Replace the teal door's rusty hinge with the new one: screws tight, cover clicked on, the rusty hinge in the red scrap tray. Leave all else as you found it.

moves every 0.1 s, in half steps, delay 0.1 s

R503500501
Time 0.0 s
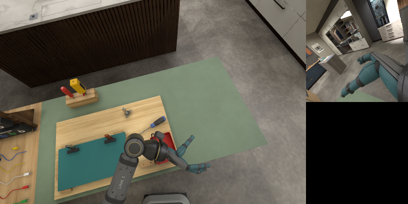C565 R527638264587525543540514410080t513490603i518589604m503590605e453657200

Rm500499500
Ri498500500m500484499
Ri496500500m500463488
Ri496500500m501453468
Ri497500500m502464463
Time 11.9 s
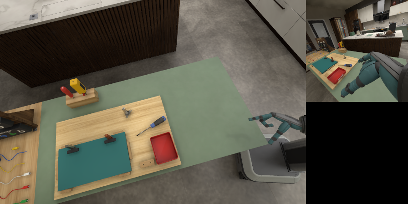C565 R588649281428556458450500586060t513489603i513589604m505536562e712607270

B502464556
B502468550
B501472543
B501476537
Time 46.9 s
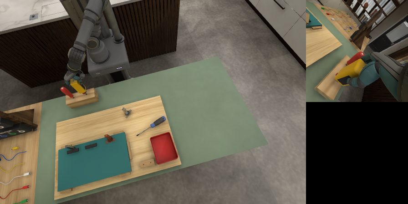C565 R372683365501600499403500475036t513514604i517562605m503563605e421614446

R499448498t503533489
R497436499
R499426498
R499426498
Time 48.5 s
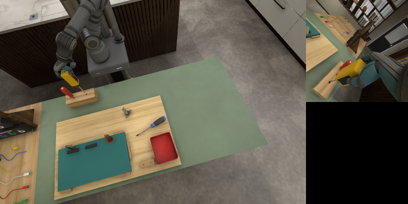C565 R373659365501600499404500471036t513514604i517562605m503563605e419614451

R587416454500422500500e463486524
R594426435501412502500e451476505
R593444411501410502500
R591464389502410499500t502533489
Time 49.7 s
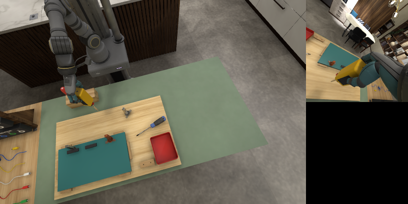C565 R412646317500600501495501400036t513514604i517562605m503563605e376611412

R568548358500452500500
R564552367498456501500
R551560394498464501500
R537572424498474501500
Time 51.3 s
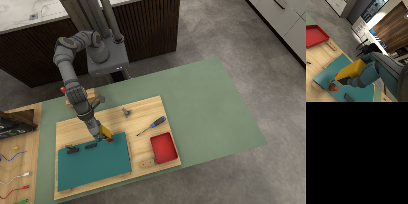C565 R425673291499600501525501403036t511514604i518562605m504563605e381634385

hold
R500500500
R499504498
R499506498
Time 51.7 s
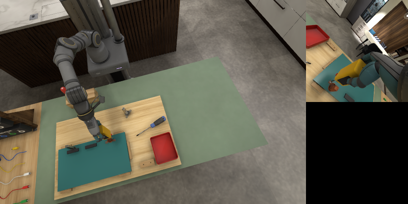C565 R425673291499600501525501403036t513514604i518562605m503563605e381634385

R499506498
R500506500
R500506500
R498506501
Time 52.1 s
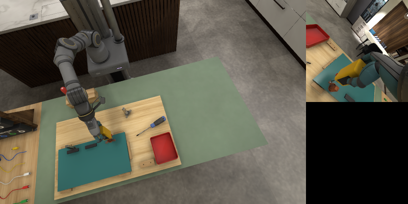C565 R425674290499600501525501403036t513514604i518562605m503563605e381635385

R498508501
R498510501
R500514500
R500516500
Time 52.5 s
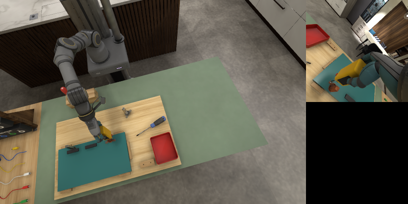C565 R425674291500600501525501403036t513514604i518562605m503562605e381634385

R500518500
R499518498
hold
hold
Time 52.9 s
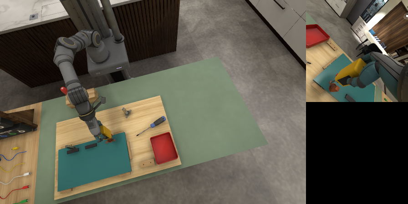C565 R425674291500600500525500403036t513514604i518562605m503562605e381634385

hold
hold
hold
R499518498
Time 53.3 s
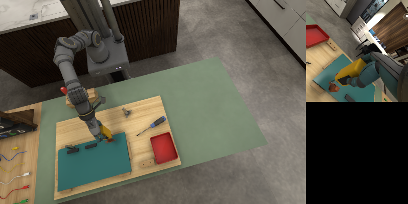C565 R425674291500600500525500403036t514514604i518562605m503562605e381634385

hold
hold
R498520496
hold
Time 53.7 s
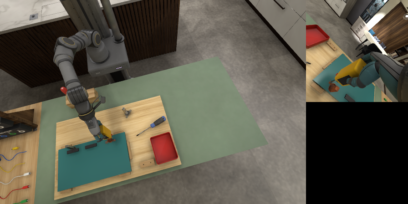C565 R425674291500600500525500403035t514514604i518562605m503562605e381634385

R500520496
R498520496
R499520498
hold
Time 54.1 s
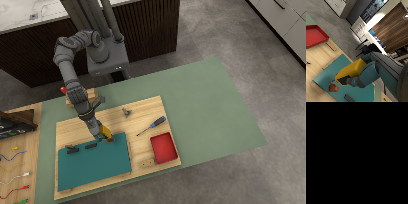C565 R425673291500600500525500403035t514514604i518562605m503562605e381634385

R501520497
R498520496
hold
hold
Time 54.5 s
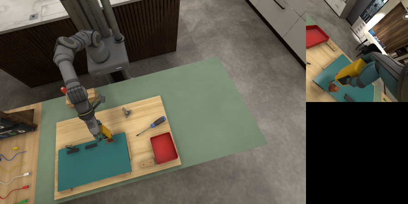C565 R425673291500600500525500403035t514514604i518562605m503562605e381634385

R501520497
hold
R499518498
hold
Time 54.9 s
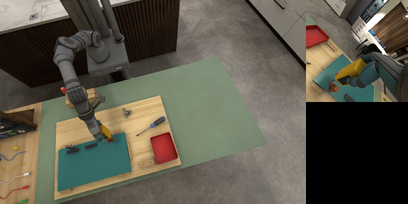C565 R425673291500600500525500403036t514514604i518562605m503562605e381634385

hold
R498518496
hold
hold
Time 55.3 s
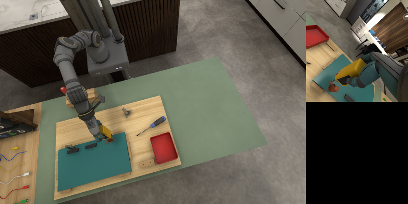C565 R425673291500600500525500403036t514514604i518562605m503562605e381634385

hold
hold
hold
hold
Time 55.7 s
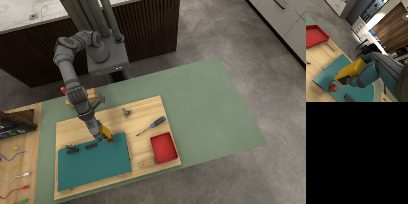C565 R425673291500600500525500403036t514514604i518562605m503562605e381634385

R501508497
R499498498
R499496498
R499494498
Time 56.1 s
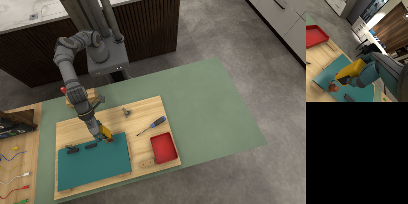C565 R425673291500600501525501403036t514514604i518562605m503562605e382634385

R499494498
R500492500
R500488500
R500486500
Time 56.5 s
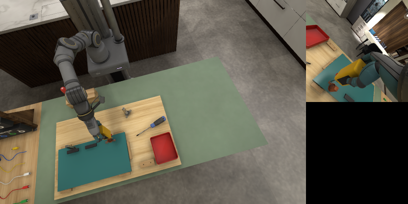C565 R425672290499600501525501403036t514514604i518562605m503562605e382634385

R498482501
R498482501
R498482501
R498486501
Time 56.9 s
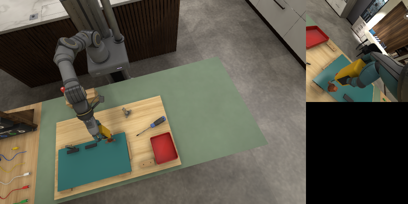C565 R425670290499600501525501403036t514514604i518562605m503562605e383634385

R498490501
hold
hold
R500496500
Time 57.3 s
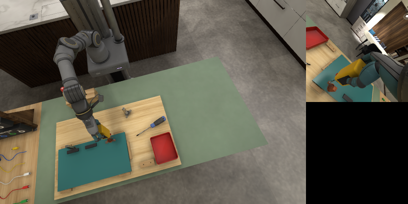C565 R425669290499600501525501403036t514514604i518562605m503562605e383634385

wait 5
R499496503
hold
hold
hold
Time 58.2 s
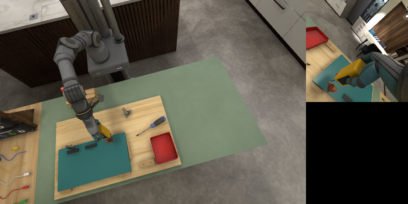C565 R425669291499600501525501403036t514514604i518562605m503562605e383634385

hold
R483496498
R465496494
R449502488
R442508488
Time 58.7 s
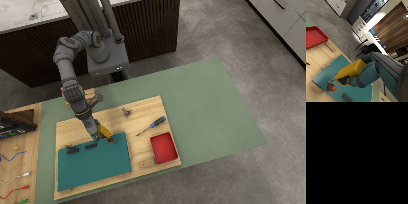C565 R422668290499600501525501403036t514514604i518562605m503562605e382634385

R449514488
R457514491
R472512494
R483510498
